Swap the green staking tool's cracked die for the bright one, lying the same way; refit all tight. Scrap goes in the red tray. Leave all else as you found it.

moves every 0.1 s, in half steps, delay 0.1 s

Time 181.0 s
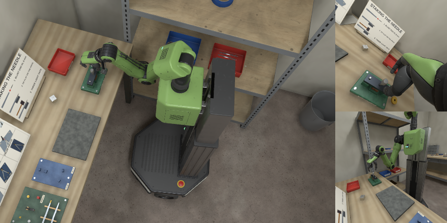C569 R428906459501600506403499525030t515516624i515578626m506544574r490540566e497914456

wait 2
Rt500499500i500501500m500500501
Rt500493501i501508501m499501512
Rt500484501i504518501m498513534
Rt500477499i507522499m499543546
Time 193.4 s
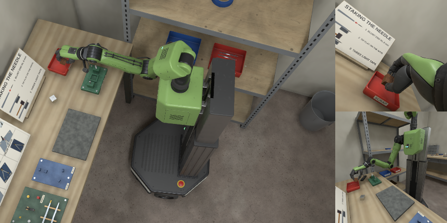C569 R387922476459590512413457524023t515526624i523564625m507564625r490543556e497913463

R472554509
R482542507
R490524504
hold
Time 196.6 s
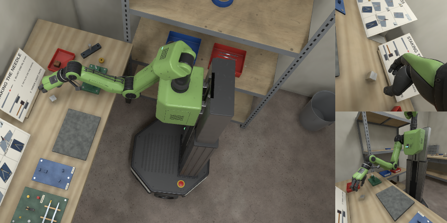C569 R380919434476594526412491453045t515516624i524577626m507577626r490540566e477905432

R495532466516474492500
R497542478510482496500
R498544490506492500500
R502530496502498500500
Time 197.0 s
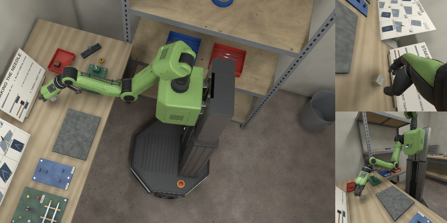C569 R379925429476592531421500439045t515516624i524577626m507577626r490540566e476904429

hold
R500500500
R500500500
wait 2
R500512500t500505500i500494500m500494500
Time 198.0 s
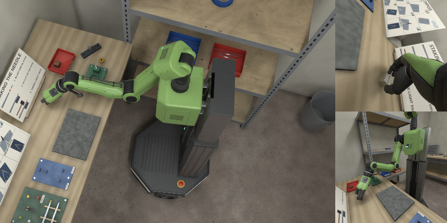C569 R380934428475591532422500438032t515522625i524569626m507569626r490540566e479906429

R500504500t500505500i500494500m500494500
Rt500505500i500499500m500494500
Rt500502499i500498499m500499499
Rt500506498i499496498m499497498r500500499
Ri499496499r500500497
hold
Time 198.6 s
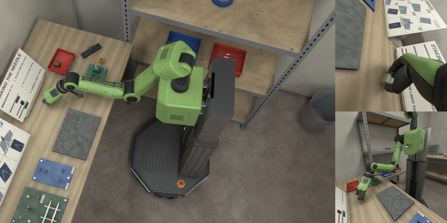C569 R380934428474591532422500438025t515525624i524565625m506565625r490540565e479906429

Ri500497500r500500497
Rr500500497
hold
hold
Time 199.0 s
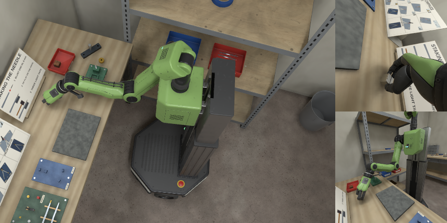C569 R380934428474591532422500438025t515525624i524565626m506565625r490541561e479906429

R498500500496504496500r500501498
R498500502490512494500
R496500504486518490500
R496500504482522489500
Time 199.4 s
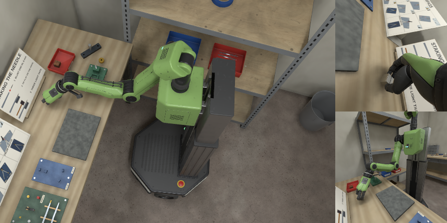C569 R380934428479593529418500442025t515525624i524564626m506565625r490541559e477905430

R496500504480526489500
R498500504480528489500
R498500504480526489500
R498502502480528491500
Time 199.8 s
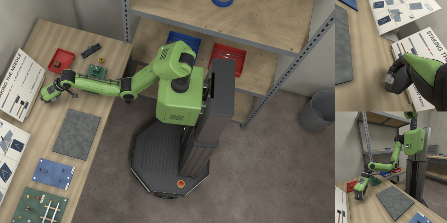C569 R379934428489597520410499456025t515525624i524564626m506565625r490542559e475903431

R498500502480528493500
R500500504482526495500
R500502504486520496500
R500502502490514498500
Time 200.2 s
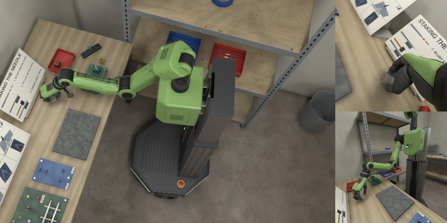C569 R379934429498600507403500476025t514525624i524564626m506565625r490542559e474902433

R500500500494508498500
hold
R500502500500500500500
hold
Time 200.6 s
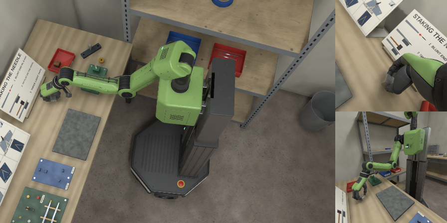C569 R379934429500600503402500481025t514525624i524564626m506565625r490542559e474902433

hold
R504478502t501508499i499496499
R508452504498504498500t502515497i499492498m500494498
R514422510496508500500t503522494i498489496m500490496r500501499
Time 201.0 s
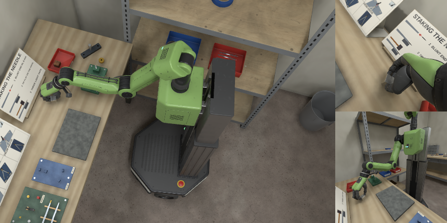C569 R380932429500600503402500481024t515525624i524564626m506565625r490542559e473902433

R525408517494512502500r500501498
R545416527494516502500t502521494i498488496m500489496
R565436540494520502500
R581466548496522502500r500501499
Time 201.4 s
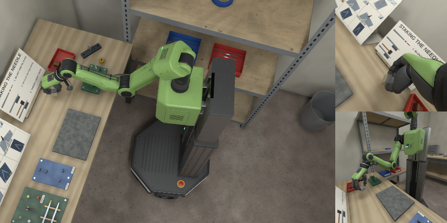C569 R387915433499600499400499491023t515526624i523564625m507564625r490542557e475904436

R588486553498522502500
R592498555500522500500
R590500557502522498500
R590500557504522498500
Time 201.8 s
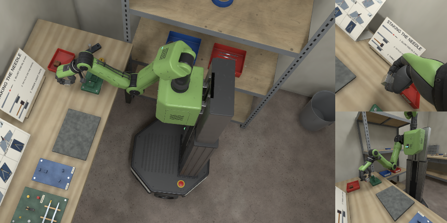C569 R405912444497600499400497507023t515526624i523563625m507564625r490543556e488912443

R590500557506522496500
R590508555508520494500
R581518548508518494500
R553540532
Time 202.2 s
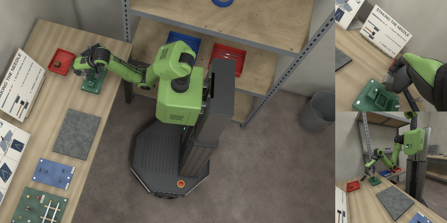C569 R423913456499600503402498522023t515526624i523563625m507564625r490543556e502916454

R526556515502506498500
R508554504
R500538502
R500518500500500500500
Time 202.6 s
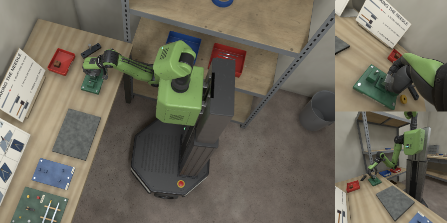C569 R428922459500600504403499525023t515526624i523563625m507564625r490543556e510918455

hold
hold
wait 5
R498500500500498500500
R498504500t501522493i499489497m499491497
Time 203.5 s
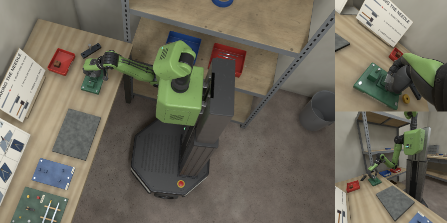C569 R428925459500600504403499525023t515526624i523563625m507564625r490543556e512918455

R498508500
R500510500
R502510500
R500512500
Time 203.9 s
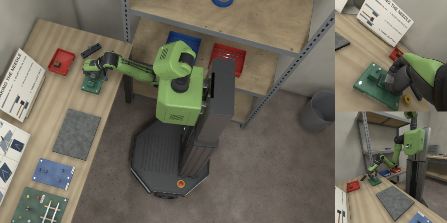C569 R428926459500600504403499525023t515526624i524564626m506564625r490543556e513919455

R500514500
R500510500
R500504500
hold
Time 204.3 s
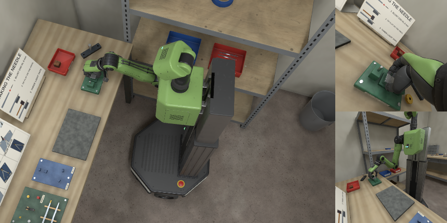C569 R428929459500600504403499525023t515526624i524564626m506564626r490543556e514919455

hold
R500502500t501511497i499494498m500495498
R500504500t499500500i500500501m500500501
Rt500499500i500502500m500502500
Rt500498500i500503500m500503500
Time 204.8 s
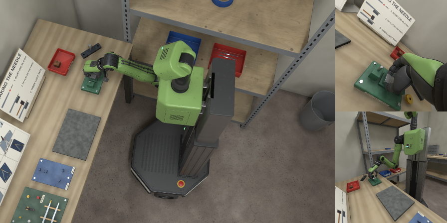C569 R428929459500600504403499525025t515525624i524565626m506565626r490543556e514919455

Rt500497499i500504499m500504499
R500496500t500493500i500509500m500508500r500499502
R500474498t500487500i500514500m500514500r500498506
R500448500502502500500t500491501r500497507
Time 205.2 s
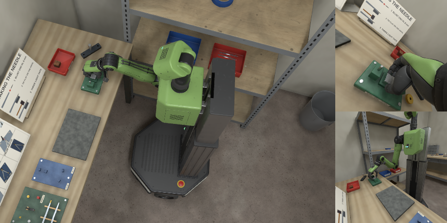C569 R428929459500600504403499525034t515521624i524570626m506570626r490543557e514919455

R498428512502506498500t500495500r500498506
R495426528504512498500r500499504
R490452556504522498500
R488486580504530496500
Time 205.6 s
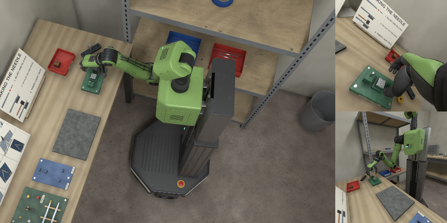C569 R427915463501600506405499530054t515512624i524581626m506582626r490540565e503915461

R485506592504536496500r500500501
R485510592502536498500
R485510590502538500500
R485510588502538500500
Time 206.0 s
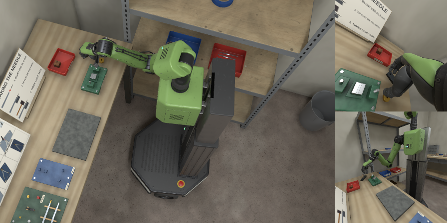C569 R424916481505600507416500554054t515512624i524581626m506582626r490540566e501910474

R487510584500536500500
R490508578500532502500
R492506562500526502500
R495504544500520502500
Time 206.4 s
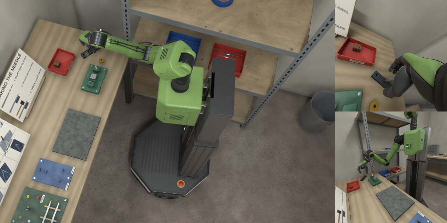C569 R421918497507600506432500573054t515512624i524581626m506582626r490540566e499905482

R497502524
R500500510500504500500
hold
hold
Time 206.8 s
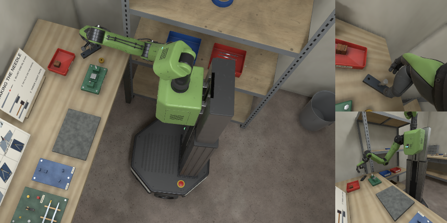C569 R420918502506600505437500578054t515512624i524581626m506582626r490540566e499904483

hold
R500522498498500502500t500505501i500495500m500495500
R500546498498502504500
R502568498496502506500t500505500i500495500m500494500
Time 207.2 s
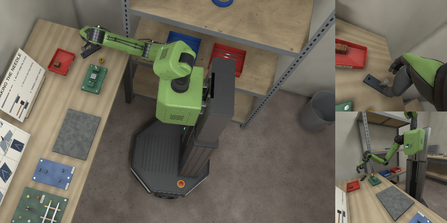C569 R420923501505600504437500578047t515516625i524577626m506578626r490540566e501905483

R502574500496500508500t500505500i500494500m500494500
R502566500496500506500t500505500i500494500m500494500
R500548500496500504500t500505500i500494500m500494500
R500526500t500505500i500493500m500494500
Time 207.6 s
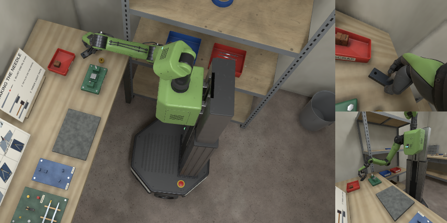C569 R421935502502600501438500578036t515521625i524571626m506571626r490540566e506908481

Rt500506500i500493500m500494500
Rt500506500i500493500m500494500
R500500500t500502499i500497499m500498499
Rt501515496i499492497m500493497r500500499
Rt503528490i498486495m499488494r500500497
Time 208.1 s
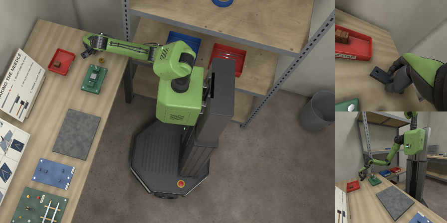C569 R420937502501600501438500578027t515524625i524565626m506566626r490540566e507908481

Rt504537485i497481493m499483492
Rm499484493r500500497
Rt504535486r500500497
Rr500500497
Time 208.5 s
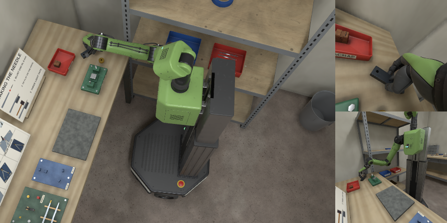C569 R421937501501600501438500578024t515526624i524565625m506565625r490540563e507908481

Rr500500497
hold
R500496500r500501497
R500476500504496500500
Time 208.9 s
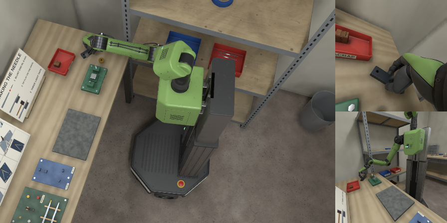C569 R421937501501600501438500578024t515526624i524565625m506565625r490540559e508908481

R500448498508492500500
R498422498510490500500m499483493r500501499
R500404496512490498500
R500398488510490496500
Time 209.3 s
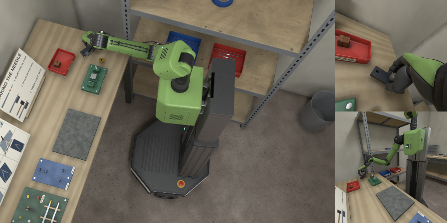C569 R421928502501600505434497575024t515526624i524565625m506565625r490541557e506907483

R503402476506490496500r499501499
R508428450504480496500
R512458424502470496500
R515482408498466496500
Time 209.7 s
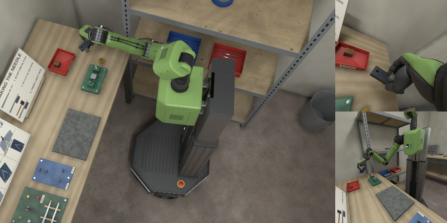C569 R421910497502599511427494568024t515526624i524565625m506565625r489543556e499904483

R515490404496464496500
R515494404496464498500
R515494404494464498500
R515496404492464498500
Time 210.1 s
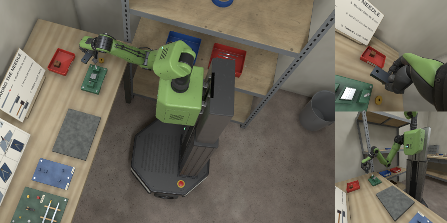C569 R425907476501599510411497545024t515526624i524565625m506565625r489543556e498911468

R513500410492468500500
R510516434494478500500
R507530462496488500500
R502530484496494500500
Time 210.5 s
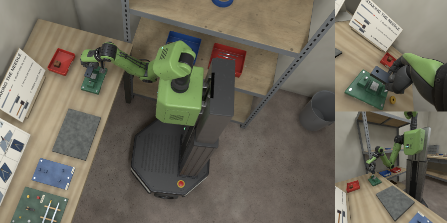C569 R428909460500600506404499527024t515526624i524565625m506565625r489543556e501915457

R500524494
R500518498
R500516498
hold
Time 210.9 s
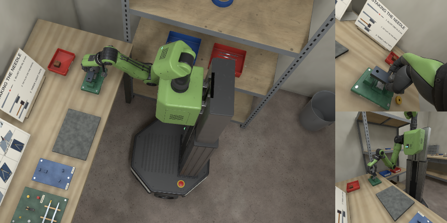C569 R428915459500600505403499525024t515526624i524565625m506565625r489543556e504917456

R500502500
hold
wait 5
R502498498
R502500498500498500500
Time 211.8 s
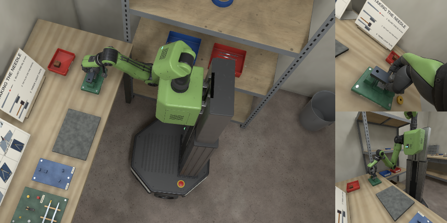C569 R428916459500600505403499525024t515526624i524565625m506565625r489543556e505917456

R502506498
R502508498
R502510498
R500510498t503535486
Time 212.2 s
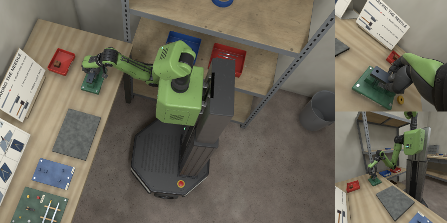C569 R428917459500600505403499525024t515526624i524565625m506565625r489543556e506917455

R500510500
R500510500
R500510500
R502510498
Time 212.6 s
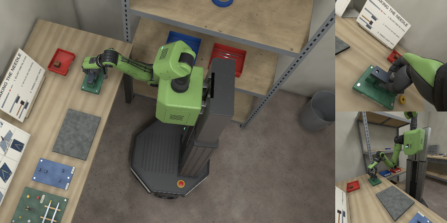C569 R428920459500600505403499525024t515526624i524565625m506565625r489543556e508918455

R502510498
R500510500
R500508500500500500500
R502504498
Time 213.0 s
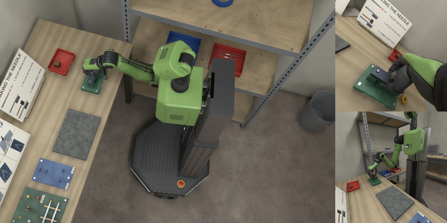C569 R428923459500600505403499524024t515526624i523565625m506565625r489543556e510918455

hold
hold
R500500498t502532488i498483494m500485493
R500502500500500500500t501515496i499492498m500493497
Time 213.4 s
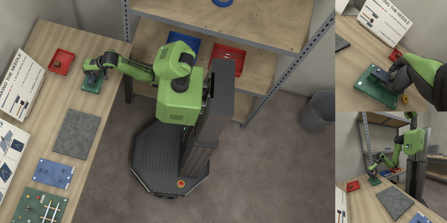C569 R428923459500600505403499524024t515526624i524565625m506565625r489543556e511918455

Rt500499500i500501500m499500500
Rt500498500i500502500m499502500
R500502498t500497500i500503500m500503500
R500498500t500497500i500503500m500503500
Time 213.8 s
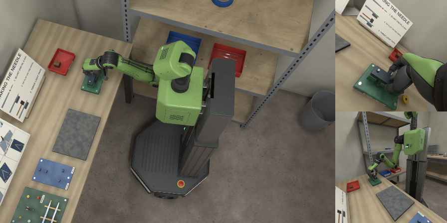C569 R428924459500600505403499525029t515524625i524567626m506567626r489543556e511918455

R502478500t500492500i500508500m500508500r500499503
R502456504500504500500i500509500m500509500r500499505
R505456520500514500500r501499505
R509470538498524500500t500499500r501499506
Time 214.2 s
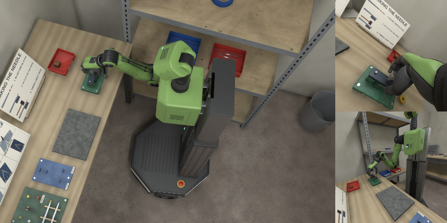C569 R428918459500600505404499527045t514516624i524576626m506576626r489542559e508918456

R512484550498532500500r500499505
R514494554498534500500r500499504
R516498557498534500500
R516500555498536500500
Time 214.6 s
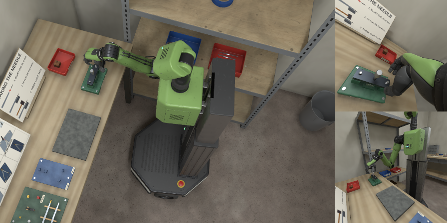C569 R431915471501600503413500550047t514516624i524578626m506578626r490540566e508914468

R516504555498536500500
R514512554500534502500
R514532552500528502500
R513552548500522502500
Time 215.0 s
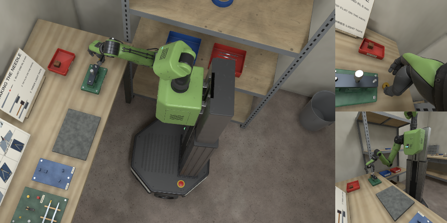C569 R434918482501600501428500569047t514516624i524578626m506578626r490540566e512911477

R511556534
R505546520
R502526508
hold
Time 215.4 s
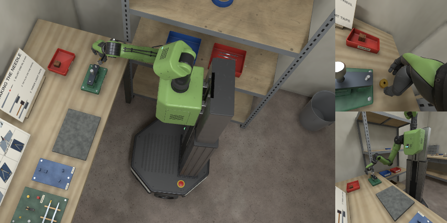C569 R435928487500600501432499573047t514516624i524578626m506578626r490540566e518911479

hold
R502500500
hold
hold
hold
